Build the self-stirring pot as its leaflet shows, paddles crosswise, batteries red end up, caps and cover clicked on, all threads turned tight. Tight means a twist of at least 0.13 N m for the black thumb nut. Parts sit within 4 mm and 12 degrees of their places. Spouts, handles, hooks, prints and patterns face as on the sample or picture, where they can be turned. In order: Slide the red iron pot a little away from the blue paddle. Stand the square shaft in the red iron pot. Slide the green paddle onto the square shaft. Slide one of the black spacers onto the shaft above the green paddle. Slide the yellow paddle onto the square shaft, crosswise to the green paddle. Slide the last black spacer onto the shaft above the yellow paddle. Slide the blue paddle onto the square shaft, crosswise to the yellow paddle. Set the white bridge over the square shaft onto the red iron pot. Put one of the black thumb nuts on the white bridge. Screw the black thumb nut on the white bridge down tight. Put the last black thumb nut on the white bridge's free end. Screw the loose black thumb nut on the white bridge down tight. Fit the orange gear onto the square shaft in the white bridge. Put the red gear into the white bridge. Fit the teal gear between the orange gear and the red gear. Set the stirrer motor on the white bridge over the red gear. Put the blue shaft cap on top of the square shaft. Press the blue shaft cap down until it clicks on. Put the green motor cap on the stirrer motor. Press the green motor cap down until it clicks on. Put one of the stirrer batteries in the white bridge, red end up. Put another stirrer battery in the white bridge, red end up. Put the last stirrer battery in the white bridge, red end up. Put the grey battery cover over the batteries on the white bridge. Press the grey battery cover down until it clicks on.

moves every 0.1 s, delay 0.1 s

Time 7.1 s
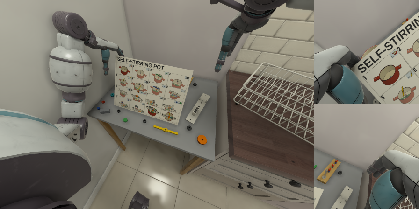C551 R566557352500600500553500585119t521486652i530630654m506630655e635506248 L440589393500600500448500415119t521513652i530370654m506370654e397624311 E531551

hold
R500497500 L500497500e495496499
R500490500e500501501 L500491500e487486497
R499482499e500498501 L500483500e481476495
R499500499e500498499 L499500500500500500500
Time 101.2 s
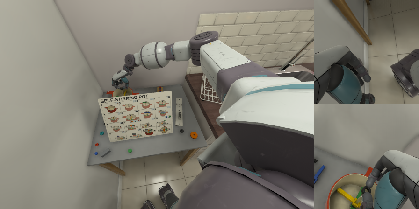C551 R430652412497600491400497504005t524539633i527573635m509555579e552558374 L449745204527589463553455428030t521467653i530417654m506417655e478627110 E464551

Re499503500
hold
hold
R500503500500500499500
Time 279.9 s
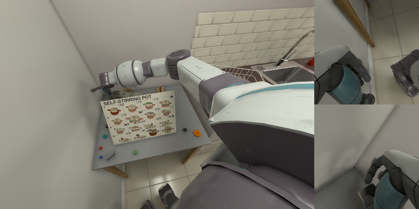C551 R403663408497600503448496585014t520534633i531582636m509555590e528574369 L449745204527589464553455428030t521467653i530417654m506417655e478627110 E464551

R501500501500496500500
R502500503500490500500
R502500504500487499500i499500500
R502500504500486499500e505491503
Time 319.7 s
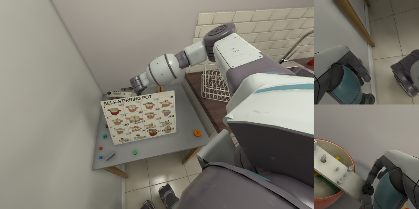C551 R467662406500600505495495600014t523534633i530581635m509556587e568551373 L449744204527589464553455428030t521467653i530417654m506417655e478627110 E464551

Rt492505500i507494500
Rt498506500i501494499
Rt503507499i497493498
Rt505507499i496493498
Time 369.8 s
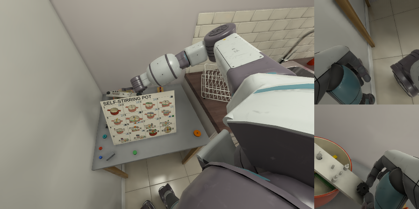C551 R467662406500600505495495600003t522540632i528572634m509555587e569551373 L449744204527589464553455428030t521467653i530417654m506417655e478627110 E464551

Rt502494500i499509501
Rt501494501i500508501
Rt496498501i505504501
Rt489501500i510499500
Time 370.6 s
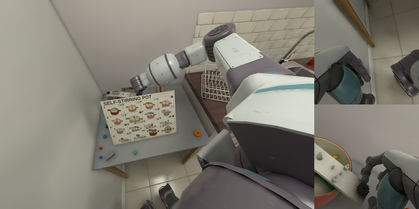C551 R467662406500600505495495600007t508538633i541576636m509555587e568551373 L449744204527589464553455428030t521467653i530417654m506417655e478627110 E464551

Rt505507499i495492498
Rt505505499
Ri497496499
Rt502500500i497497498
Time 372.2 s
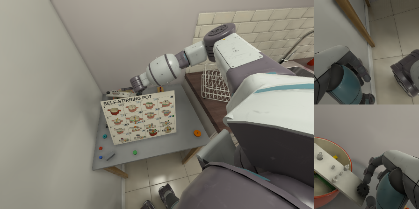C551 R467662406500600505495495600011t513535633i537579635m509555587e568551373 L449744204527589464553455428030t521467653i530417654m506417655e478627110 E464551

Rt494503500i504497500
Rt498504500i502496500
Rt502505499i499495499
Rt505507499i496493498
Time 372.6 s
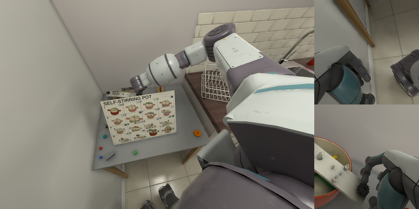C551 R467662406500600505495495600005t508539633i541574635m509555587e568551373 L449744204527589464553455428030t521467653i530417654m506417655e478627110 E464551

Rt505507499i495493498
Rt504503500i496495499
hold
Ri498498499
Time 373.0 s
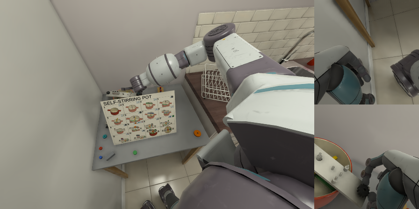C551 R467662406500600505495495600000t513545632i538570635m509555587e568551373 L449744204527589463553455428030t521467653i530417654m506417655e478627110 E464551

Rt501499500
hold
Rt501499500
Rt501500500i498498498
Rt502500500
hold
Rt499499500i500499499
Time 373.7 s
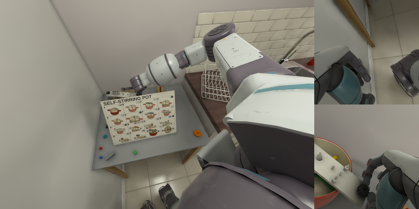C551 R467662406500600505495495600000t515544632i536571635m509555587e568551373 L449744204527589463553455428030t521467653i530417654m506417655e478627110 E464551

Rt496495500i503503500
Rt494492501i504505501
Rt497493501i501505501
Rt503495500i496506500
Rt509496500i491505500
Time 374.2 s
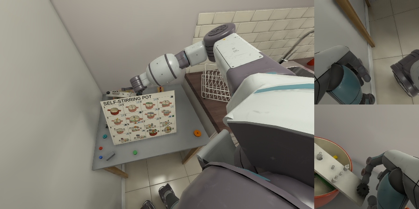C551 R467662406500600505495495600008t510537633i539576635m509555587e568551373 L449744204527589464553455428030t521467653i530417654m506417655e478627110 E464551

Rt512497500i490504500
Rt499500500i501500500
Rt499500500i500501500m500499503
Rt504499500i496503500m500499506
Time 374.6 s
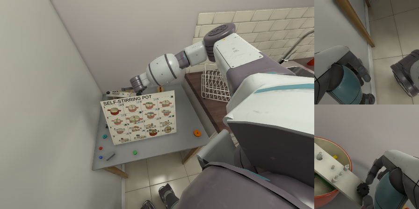C551 R467662406500600505495495600014t520534633i531581635m509555587e568551373 L449744204527589464553455428030t521467653i530417654m506417655e478627110 E464551

hold
R499500500500497500500
R497500499500491500500i498501500
R495500498500487500500i499500500
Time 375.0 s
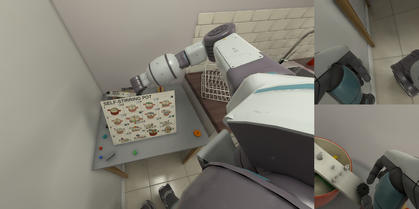C551 R467662406500600505493495600015t524533633i527584635m509554592e569551373 L449744204527589464553455428030t521467653i530417654m506417655e478627110 E464551

R495500498500485500500
R495500498500485500500
R495499499499486500500e507494499
R496499499499489501500e504494499
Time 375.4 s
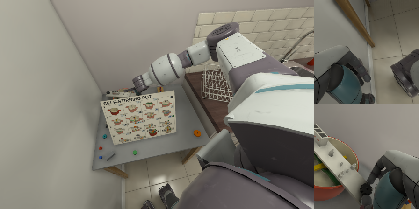C551 R465662405500600505473495596016t524533633i526584635m509554592e572550372 L449744204527589464553455428030t521467653i530417654m506417655e478627110 E464551

R498500499
hold
hold
R500500501500500500500
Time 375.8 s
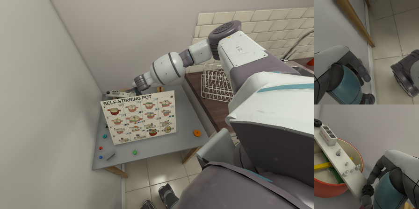C551 R463662405499600504464496593016t524533633i526584635m509554592e573549372 L449745204527589464553455428030t521467653i530417654m506417655e478627110 E464551

hold
R500500500
Rt500503500i500497500
Rt500505500i500495500
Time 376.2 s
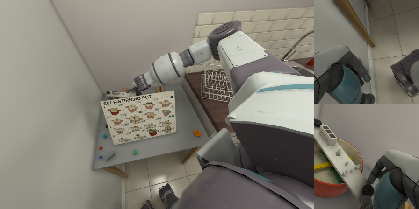C551 R463662405499600504464496593016t524533633i526584635m509554592e573549372 L449745204527589464553455428030t521467653i530417654m506417655e478627110 E464551

Ri500495500
Rt500499500i500495500
Ri500495500
Rt501502498i501497498
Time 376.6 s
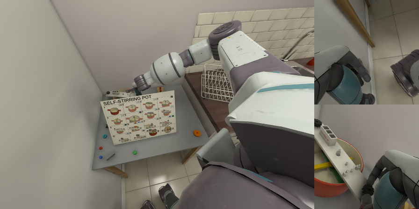C551 R463662405499600504464496593012t524534634i526578636m509554592e573549372 L449745204527589464553455428030t521467653i530417654m506417655e478627110 E464551

Rt501508497i501494497m500500497
Rt501513495i502491495m500499496
Ri502490495m500500496
Rt501513496i502489495m500500496
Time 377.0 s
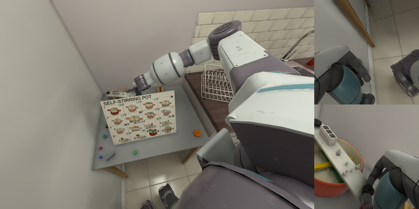C551 R463662405499600504464496593009t524536632i527577635m509554589e573549372 L449745204527589464553455428030t521467653i530417654m506417655e478627110 E464551

Rm500500496
Rm500500496
Ri502489495m500500496
hold
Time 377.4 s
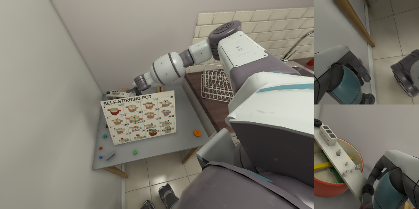C551 R463662405499600504464496593009t524536633i527576635m509554584e573549372 L449745204527589464553455428030t521467653i530417654m506417655e478627110 E464551

Rm500500496
hold
hold
R500500500500503500500m500502498
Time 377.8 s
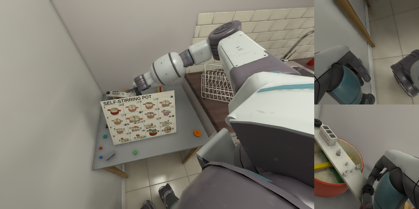C551 R463662405499600504464496593009t524536633i527576635m509554580e573549372 L449745204527589464553455428030t521467653i530417654m506417655e478627110 E464551

R500500500500506500500
R500500500500507500500
R500500500500507500500
R500500500500507500500
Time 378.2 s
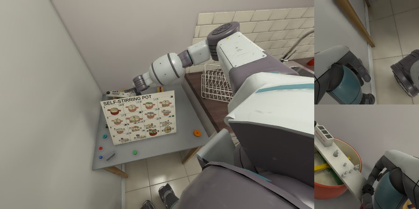C551 R464662405499600504472496596009t523536633i527576635m509556578e572550372 L449745204527589464553455428030t521467653i530417654m506417655e478627110 E464551

R500500500500508500500
R500500500500507499500
R500500500500507499500
R500500500500507500500
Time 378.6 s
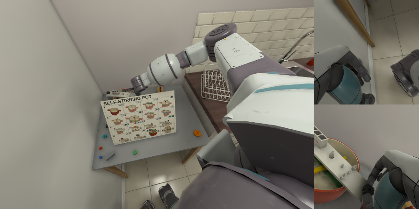C551 R464662405500600504482496598009t523537633i527576635m509556578e569551373 L449745204527589464553455428030t521467653i530417654m506417655e478627110 E464551

R500500500500508500500e493499502
R500500500500507500500
R500500500500507500500
R500499500500508500500t505512495
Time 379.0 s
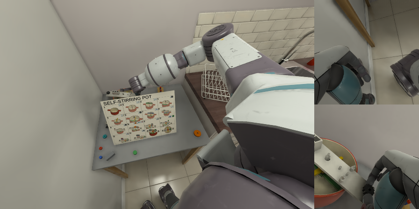C551 R464662404500600504492496600009t522537633i527576635m509556578e567551373 L449744204527589463553455428030t521467653i530417654m506417655e478627110 E464551

R501500500500508499500
R500500500500507499500
R500499500500507500500
R500500500500508500500
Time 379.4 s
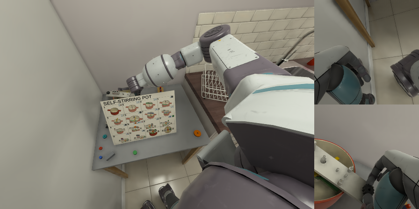C551 R464662404501600504502496600009t522537633i527576635m509556578e564552373 L449744204527589464553455428030t521467653i530417654m506417655e478627110 E464551

R500500500500508500500
R500500500500508500500
R500500500500507500500e491499501
R500499500500506500500
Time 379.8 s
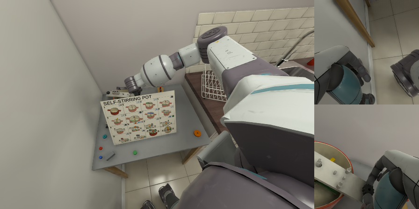C551 R464662404501600504513496599009t522537633i527576634m509556578e562554373 L449744204527589464553455428030t521467653i530417654m506417655e478627110 E464551

R500499500500504500500
R500500500500503499500
R500500500500503499500
R500500500500503500500
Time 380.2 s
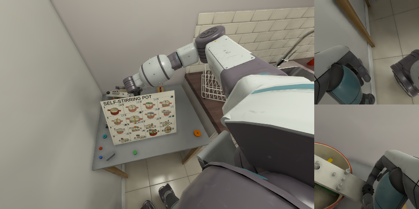C551 R464662404501600504518496598009t522537633i527576634m509556578e560554374 L449744204527589464553455428030t521467653i530417654m506417655e478627110 E464551

R500499500500503500500t506512495i501490496
hold
hold
hold
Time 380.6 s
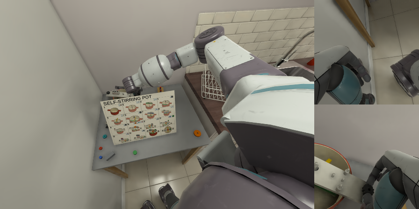C551 R464662404502600504520496598009t523537633i527576635m509556578e559554374 L449744204527589463553455428030t521467653i530417654m506417655e478627110 E464551

R499500500
hold
R498500500
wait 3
R499500500500503500500
R499499500500506500500
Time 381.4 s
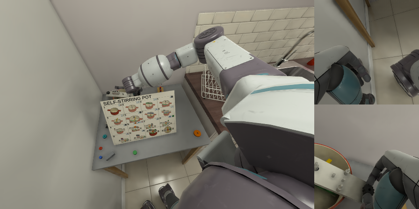C551 R464662404501600504521496598009t523537633i527576635m509556578e559554374 L449744204527589464553455428030t521467653i530417654m506417655e478627110 E464551

R499500500500508500500
R499500500500508500500
R499500500500508500500
R499500500499508500500
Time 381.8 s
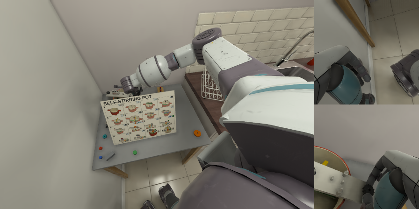C551 R464662404501600504530496595009t523537633i527576635m509556578e557555374 L449744204527589464553455428030t521467653i530417654m506417655e478627110 E464551

R499500500500508500500
R499500500500508499500
R500500500500499500500
hold
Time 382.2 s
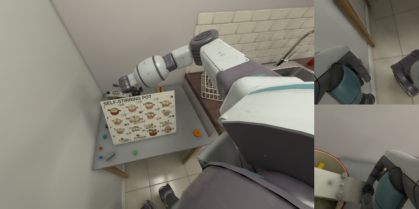C551 R464662404502600504539496592009t523537633i526576635m509556578e554557374 L449744204527589464553455428030t521467653i530417654m506417655e478627110 E464551

hold
hold
hold
R499500500500505500500
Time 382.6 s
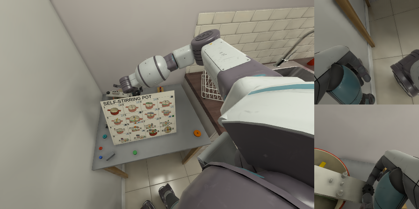C551 R464662404501600504535496594009t523537633i526576635m509556578e556556374 L449744204527589464553455428030t521467653i530417654m506417655e478627110 E464551

R500500500500509500500t506512496
R500500500500510500500
R499500500499510500500
R499500500499510500500e489501500
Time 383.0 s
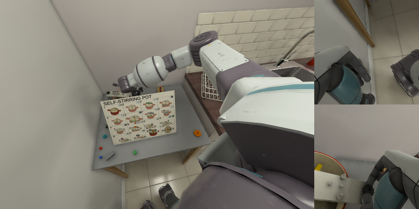C551 R464662404501600504544496590009t523537633i527576635m509556578e554558374 L449744204527589463553455428030t521467653i530417654m506417655e478627110 E464551

R500500500500510499500
R499500500500507499500
hold
R500500500
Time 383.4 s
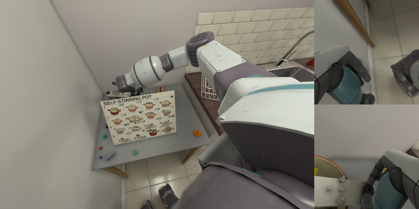C551 R464662404502600503553496584009t523537633i527576635m509556578e551558374 L449744204527589464553455428030t521467653i530417654m506417655e478627110 E464551

hold
Rt505510497i501492497
Rt501503499i500497499
R500499500t500499500i500501500
hold
Rt501499500
Rt501499500i500500499
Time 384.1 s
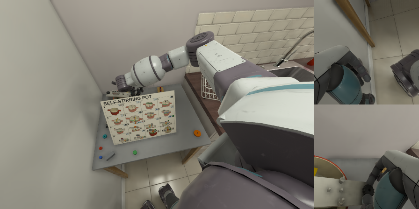C551 R464662404502600503554496584011t522535633i526578635m509556578e551558374 L449744204527589464553455428030t521467653i530417654m506417655e478627110 E464551

Rt501497500i500503500
Rt501495500i499507500m500499504
Ri499507500m500499507
Rt501499500i499503500m500500507
Rt501502500m500500508
